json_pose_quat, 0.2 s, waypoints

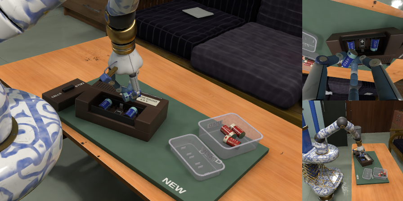R 485 211 588, 21 10 -97, -3 100 10, 14, tips 0 -25 147, 5 9 144, -5 9 144. Base. Camera 29 -635 1164, 45 72 -53, 87 -48 10
{"arm": {"position": [0.485, 0.211, 0.588], "rotation": [0.108, -0.009, 0.993, 0.049], "gripper": 0.014, "thumb": [0.000, -0.025, 0.147], "index": [0.005, 0.009, 0.144], "middle": [-0.005, 0.009, 0.144]}, "base": [0.000, 0.000, 0.000]}

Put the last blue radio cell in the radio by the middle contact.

{"arm": {"position": [0.472, 0.233, 0.576], "rotation": [0.059, -0.199, 0.978, 0.028], "gripper": 0.010, "thumb": [0.000, 0.002, 0.133], "index": [-0.016, -0.009, 0.124], "middle": [0.015, -0.009, 0.125]}}
